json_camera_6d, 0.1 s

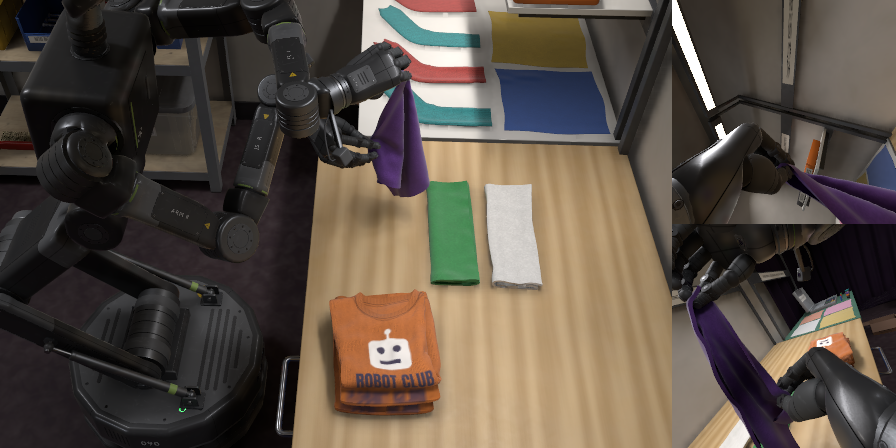R 71 -151 1499, 94 27 22, 0 63 -78, 0, tips 9 38 124, 21 50 126, 2 55 127, -13 48 122, -28 49 109. L 117 -265 1360, 49 -27 83, -74 37 56, 0, tips 16 -42 124, 22 -51 126, 3 -46 125, -13 -47 122, -28 -49 109. Base. Camera 2009, 0 -68 -74
{"right": {"position": [0.071, -0.151, 1.499], "rotation": [0.346, -0.728, -0.592, -0.002, 0.630, -0.776], "gripper": 0.000, "thumb": [0.009, 0.038, 0.124], "index": [0.021, 0.050, 0.126], "middle": [0.002, 0.055, 0.127], "ring": [-0.013, 0.048, 0.122], "little": [-0.028, 0.049, 0.109]}, "left": {"position": [0.117, -0.265, 1.360], "rotation": [0.459, 0.888, 0.018, -0.742, 0.372, 0.558], "gripper": 0.000, "thumb": [0.016, -0.042, 0.124], "index": [0.022, -0.051, 0.126], "middle": [0.003, -0.046, 0.125], "ring": [-0.013, -0.047, 0.122], "little": [-0.028, -0.049, 0.109]}, "base": [0.000, 0.000, 0.000]}

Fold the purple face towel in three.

{"right": {"position": [0.070, -0.151, 1.500], "rotation": [0.346, -0.728, -0.592, -0.002, 0.630, -0.776], "gripper": 0.000, "thumb": [0.020, 0.079, 0.101], "index": [0.018, 0.026, 0.113], "middle": [0.005, 0.040, 0.119], "ring": [-0.013, 0.048, 0.122], "little": [-0.028, 0.050, 0.109]}, "left": {"position": [0.117, -0.265, 1.360], "rotation": [0.460, 0.888, 0.018, -0.741, 0.373, 0.558], "gripper": 0.000, "thumb": [0.022, -0.083, 0.097], "index": [0.018, -0.023, 0.110], "middle": [0.006, -0.034, 0.118], "ring": [-0.013, -0.047, 0.122], "little": [-0.028, -0.049, 0.109]}, "base": [0.000, 0.000, 0.000]}
